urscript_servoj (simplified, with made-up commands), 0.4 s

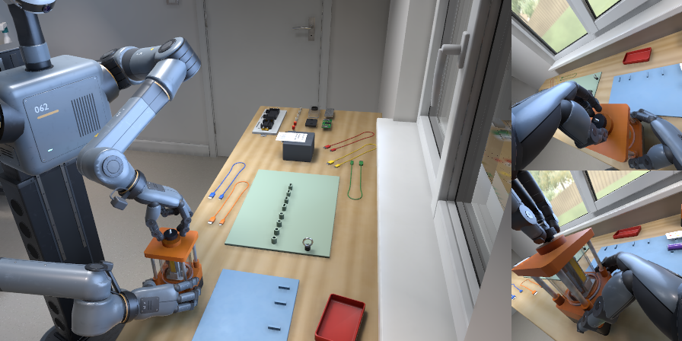R joints 28 53 -43 91 123 -43 -6, 527 -86 58, -40 77 -50, 89 46 -1, 93, tips 17 -9 122, 28 100 124, 6 100 125, -17 99 122. L joints 106 20 -98 97 87 -97 154, 518 -60 194, 1 0 -100, -51 -86 0, 33, tips 17 -22 123, 26 -72 124, 6 -71 124, -13 -40 66. Torso joints 674. Base. Camera 1133 -595 797, -50 71 -49, 83 56 -3
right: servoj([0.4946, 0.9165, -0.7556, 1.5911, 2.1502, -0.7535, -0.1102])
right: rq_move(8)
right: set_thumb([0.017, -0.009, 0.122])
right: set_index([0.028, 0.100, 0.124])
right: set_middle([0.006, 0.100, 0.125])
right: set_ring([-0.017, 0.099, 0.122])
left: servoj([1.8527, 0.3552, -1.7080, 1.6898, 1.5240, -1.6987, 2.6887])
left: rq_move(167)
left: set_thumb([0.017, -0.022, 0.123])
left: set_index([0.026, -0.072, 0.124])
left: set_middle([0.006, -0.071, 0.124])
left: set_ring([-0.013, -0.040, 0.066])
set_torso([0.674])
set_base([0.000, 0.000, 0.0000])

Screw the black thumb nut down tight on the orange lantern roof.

right: servoj([0.4934, 0.9134, -0.7562, 1.5844, 2.1487, -0.7554, -0.1162])
right: rq_move(46)
right: set_thumb([0.016, 0.017, 0.125])
right: set_index([0.029, 0.081, 0.126])
right: set_middle([0.006, 0.091, 0.126])
right: set_ring([-0.020, 0.095, 0.123])
left: servoj([1.8363, 0.2962, -1.6830, 1.5764, 1.6172, -1.7760, 2.7983])
left: rq_move(231)
left: set_thumb([0.020, -0.053, 0.113])
left: set_index([0.024, -0.055, 0.120])
left: set_middle([0.006, -0.056, 0.119])
left: set_ring([-0.013, -0.040, 0.063])
set_base([0.000, 0.000, -0.0001])
